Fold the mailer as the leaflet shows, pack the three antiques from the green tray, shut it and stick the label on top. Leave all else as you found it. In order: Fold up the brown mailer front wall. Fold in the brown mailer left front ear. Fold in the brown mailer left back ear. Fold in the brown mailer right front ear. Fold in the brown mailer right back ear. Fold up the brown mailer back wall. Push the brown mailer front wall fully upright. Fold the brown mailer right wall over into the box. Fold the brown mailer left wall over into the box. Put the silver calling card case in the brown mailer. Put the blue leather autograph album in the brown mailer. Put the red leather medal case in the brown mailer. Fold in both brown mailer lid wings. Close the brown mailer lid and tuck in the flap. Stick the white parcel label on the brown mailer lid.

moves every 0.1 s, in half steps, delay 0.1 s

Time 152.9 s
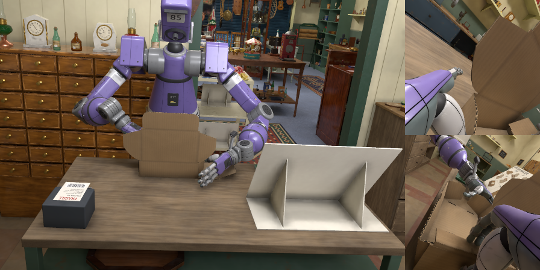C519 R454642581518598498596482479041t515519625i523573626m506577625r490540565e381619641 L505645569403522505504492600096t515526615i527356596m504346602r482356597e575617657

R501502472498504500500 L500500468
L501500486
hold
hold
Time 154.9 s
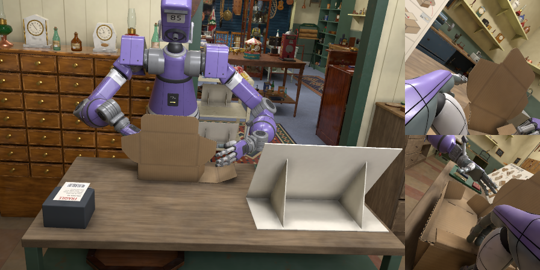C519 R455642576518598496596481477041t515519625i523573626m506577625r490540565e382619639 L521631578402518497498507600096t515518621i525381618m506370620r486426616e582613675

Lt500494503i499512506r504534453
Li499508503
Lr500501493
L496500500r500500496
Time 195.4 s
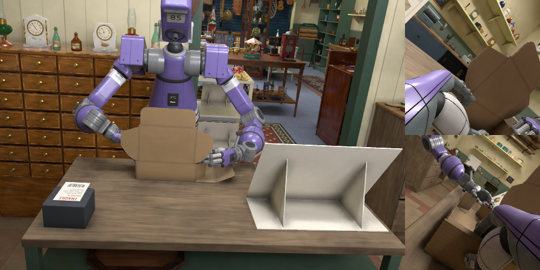C519 R449645577531595500595469500004t515539622i523557624m506558623r490542560e381619639 L510638579400508498499512599053t518481624i521413626m506412626r490459564e571625675

hold
Rt502522490r500501498
hold
Rt502521491i497489495m499489495
R502510500500500502500t501518493i498490496m500491496r500500499
R500514500500500504500t501515494i498491496m500492496
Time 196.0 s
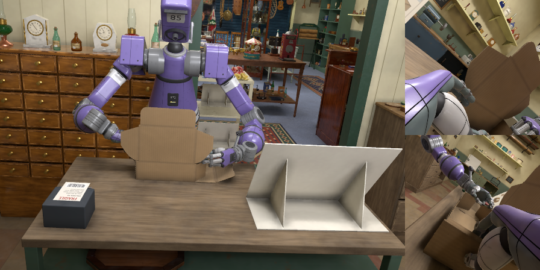C519 R449645577531595501595469499004t515539622i523557624m506558624r490543556e381619639 L510638579400508498499513599053t518481624i521413626m506412626r490459564e571625675

R500518500t501514495i499492497m500493497
R498522502502500506500t501512495i498493497
R500526502502500508500t502513496i499493498m499494498
R500530502503500510500t502512496i499493498
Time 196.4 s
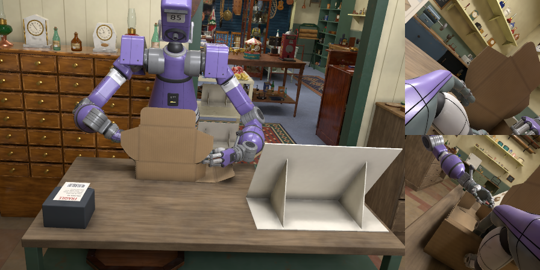C519 R448645577529596499596471500004t515539622i523558624m506559624r490543556e381619639 L510638579400508498499513599053t518480624i521413626m506412626r490459564e570625675

R500532502503500512500i499493498
R502536502503500512500t501511496
R502538502505500512500
R502542502507500512500
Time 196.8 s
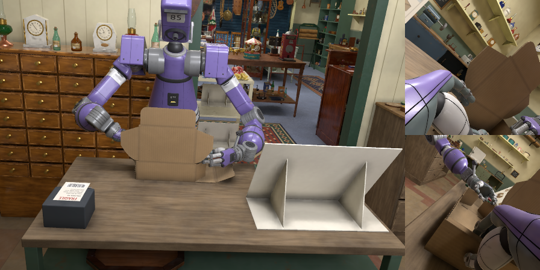C519 R448645577523597498597477500004t516539622i524558625m506559625r490543555e381618638 L510638579400508498499513599052t518480624i521413626m506412626r490459564e570625675

R502542502507500510500m500494497
Rt500510496
Ri499493498
hold
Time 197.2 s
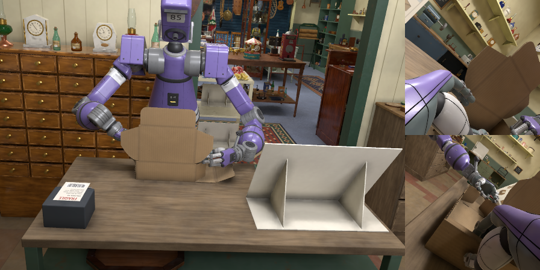C519 R448645577520598497598480500004t516539622i524558625m506559624r490543554e381617637 L510638580400508498499513599052t518480624i521413626m506411626r490459564e570625675

hold
R500532504t500505499i499497499m500497499r500500501
R500524504t500500501i499500500m500500501r500500501
R500522504t500499500i500501500m500501500r499500500
Rt500498500i500502500m500502500r500500501
Rt500498499m500502499r500500501
